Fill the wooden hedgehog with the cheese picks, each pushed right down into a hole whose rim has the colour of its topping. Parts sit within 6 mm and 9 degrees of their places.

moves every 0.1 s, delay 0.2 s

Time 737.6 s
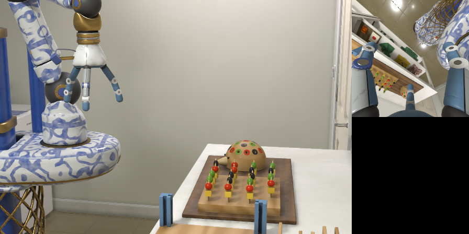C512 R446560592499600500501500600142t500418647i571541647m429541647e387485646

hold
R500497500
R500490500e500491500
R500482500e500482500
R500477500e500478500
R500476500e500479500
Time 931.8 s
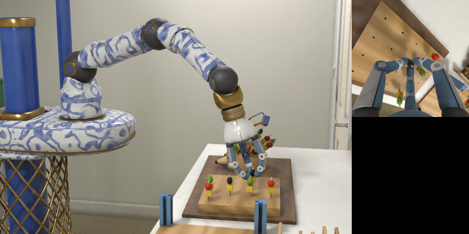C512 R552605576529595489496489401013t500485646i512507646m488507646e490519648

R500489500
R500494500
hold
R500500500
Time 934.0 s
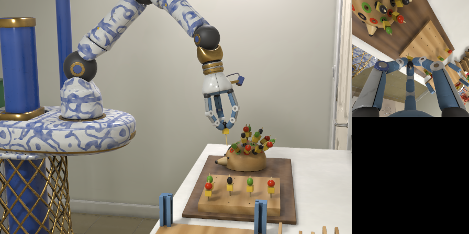C512 R537582619520596479506477403009t500486646i512506646m490505646e476483689

R505498549494490497500t500503498i498498499m502498498
R508500548494489496500
R512503547494488496500
R515506542493488496500m502498499
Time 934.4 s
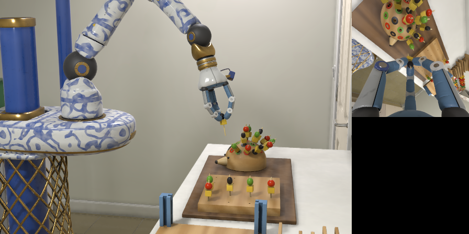C512 R538581638527593474517469406010t500486646i512506646m490505646e468478698

R516509532493490497500
R513511520493492499500
R509511509495495500500
R505510502497498500500
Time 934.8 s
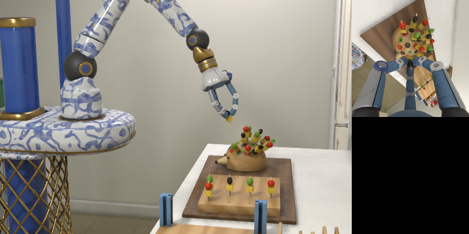C512 R545583656536588470531458414010t500485646i512506646m490505646e465478708

R503508498
R502507497
R502504498
R501503499
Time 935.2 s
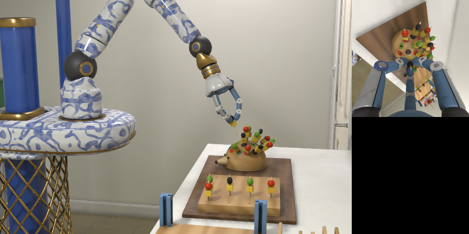C512 R548588658538587467535454418010t500485646i512506646m490505646e470482711

hold
hold
hold
R501501499499500499500
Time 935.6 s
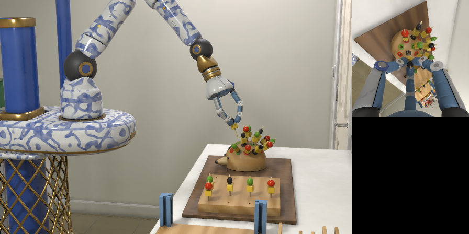C512 R548589657538587467535454418010t500485646i512506646m490505646e470482710

R501503499498500498500
R501504499
R501504498499500499500
R501505498
R501505499
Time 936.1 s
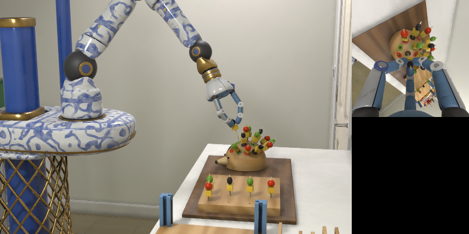C512 R549591657539585465534452419010t500485646i512506646m490505646e472483711

R501504499
R501504498
R502505498
R502505498
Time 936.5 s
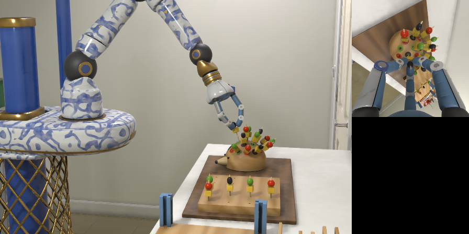C512 R549593656540585465533451419010t500486646i512506646m490505646e473484710

R502505498
R501505498
R502505498
R502505499
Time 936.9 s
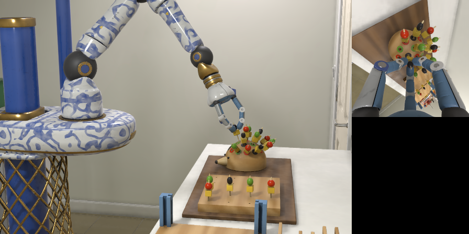C512 R550595655540585465533451419010t500486646i512506646m490505646e475485709

R501504499
R501503498
R500500500t500504499i497497499
Rm502497499
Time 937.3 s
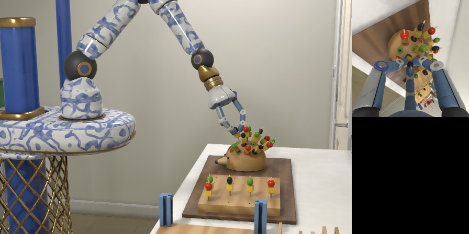C512 R550596655540585465533451419010t500486646i512506646m490505645e476486708

hold
Ri497497498
hold
hold
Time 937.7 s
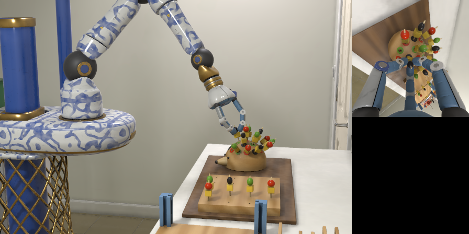C512 R550596655540585465533451419010t500486646i512506646m490505646e476486709

Rm504497498
Rt500505498i496496498
hold
hold
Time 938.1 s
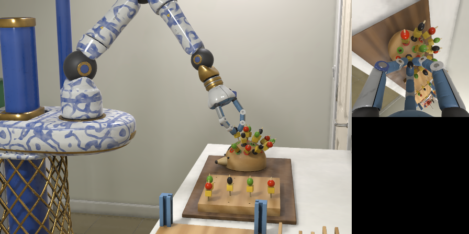C512 R550596655540585465533451419010t500486646i512506646m490505646e476486709

hold
hold
hold
hold
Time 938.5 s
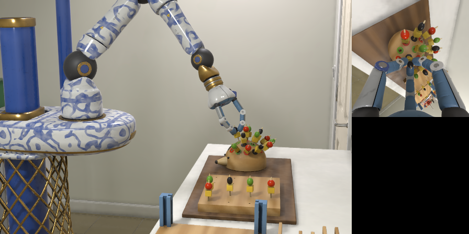C512 R550596655540585465533451419009t500486646i512506646m490505646e476486709

hold
hold
hold
hold
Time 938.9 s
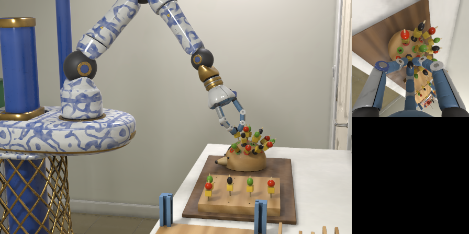C512 R550596655540585465533451419009t500486646i512506646m490505646e476486709

hold
hold
hold
hold
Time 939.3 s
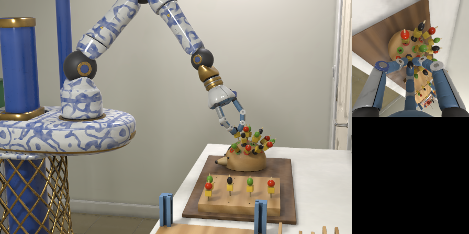C512 R550596655540585465533451419009t500486646i512506646m490505646e476486709

hold
hold
hold
hold
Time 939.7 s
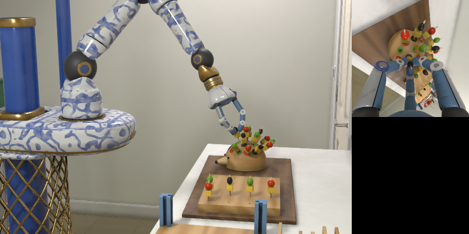C512 R550596655540585465533451419009t500486646i512506646m490505646e476486709

hold
hold
hold
hold
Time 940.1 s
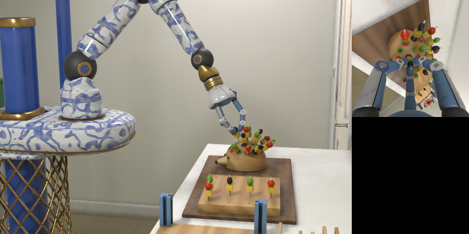C512 R550596655540585465533451419009t500486646i512506646m490505646e476486709

hold
hold
hold
hold
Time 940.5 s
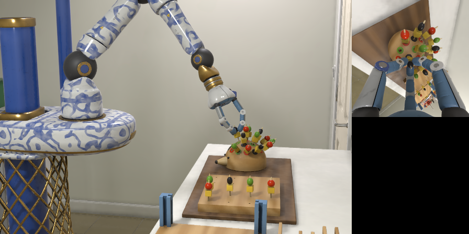C512 R550596655540585465533451419009t500486646i512506646m490505646e476486709

hold
hold
hold
hold
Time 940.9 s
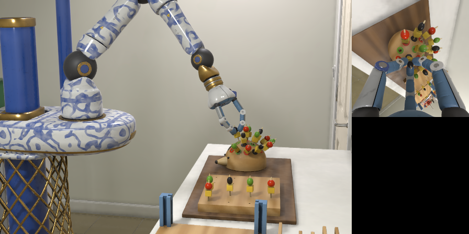C512 R550596655540585465533451419009t500486646i512506646m490505646e476486709

hold
hold
hold
hold
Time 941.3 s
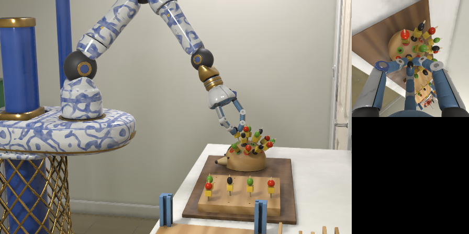C512 R550596655540585465533451419009t500486646i512506646m490505646e476486709

Rt501504498i496497498
R500500499t500502499i498499499m502499499
Rt500499500i501500500m499500500
Rm499501500
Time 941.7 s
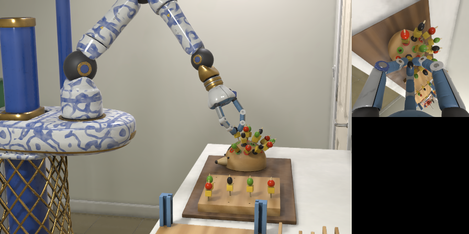C512 R550596655540585465533451419009t500486646i512506646m490505646e476486709

Rt500498500i502501500m498501500
Rt500498500i502501500m498501500
Rt500496500i503502500m497502500
Rt500495500i504503500m494503500
